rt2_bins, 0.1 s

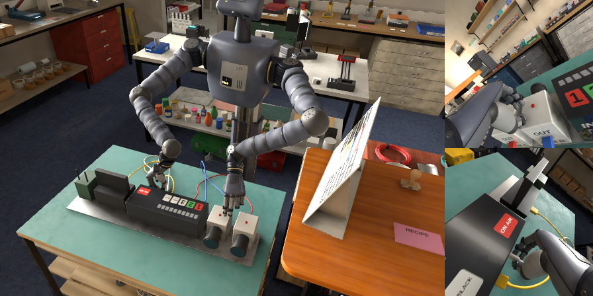R 551 -112 55, 5 27 -96, 14 -96 -26, 6, tips 15 37 123, 24 58 125, 4 57 124, -9 40 59, -21 40 53. L 568 207 119, 32 13 -94, -86 -38 -35, 15, tips 15 -32 123, 24 -62 125, 6 -62 126, -10 -40 66, -21 -39 60. Base. Camera 1264 497 979, -72 -34 -60, -45 89 4

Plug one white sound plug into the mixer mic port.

0 129 128 128 127 130 127 255 128 128 128 128 128 128 128 128 128 128 128 128 128 128 128 128 128 128 128 128 128 154 128 128 128 128 128 128 128 128 128 128 128 128 128 128 128 128 128 128
